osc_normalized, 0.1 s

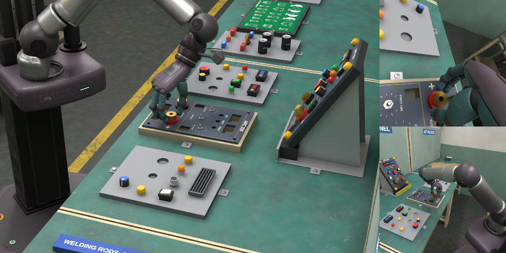R 524 166 51, 0 1 -100, 1 -100 -1, 34, tips 14 22 124, 24 70 126, 6 71 126, -10 42 58, -22 41 53. Base. Camera 1744 -599 870, -71 48 -51, 56 83 0

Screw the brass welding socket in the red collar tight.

[0.000, 0.000, 0.000, -0.002, 0.008, 0.297, 0.30, 0.000, 0.000, 0.000, 0.000, 0.000, 0.000, 0.000, 0.000, 0.000, 0.000, 0.010, -0.008, -0.007, 0.003, -0.009, 0.000, 0.000, 0.000]
